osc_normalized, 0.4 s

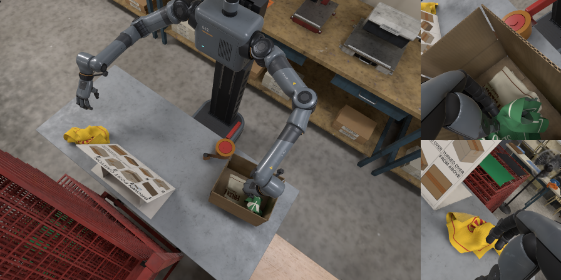R 632 -417 161, -1 0 -100, 97 24 -1, 55, tips 17 11 124, 27 82 125, 6 82 125, -16 83 121. L 527 526 163, -6 35 -93, -12 93 36, 0, tips 15 -39 124, 24 -55 124, 6 -54 126, -13 -49 121. Base. Camera 907 447 1299, -37 -19 -91, -58 81 7

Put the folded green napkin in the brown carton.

[0.000, 0.000, 0.000, 0.000, 0.000, 0.000, -0.16, 0.000, 0.000, 0.000, 0.000, 0.000, 0.000, 0.000, 0.000, 0.000, 0.000, 0.000, 0.000, 0.025, -0.188, -0.143, -0.095, -0.016, 0.000, 1.00, 0.000, 0.000, 0.000, 0.000, 0.000, 0.000, 0.000, 0.000, 0.000, 0.000, 0.000, 0.000, 0.000, 0.000, 0.000]
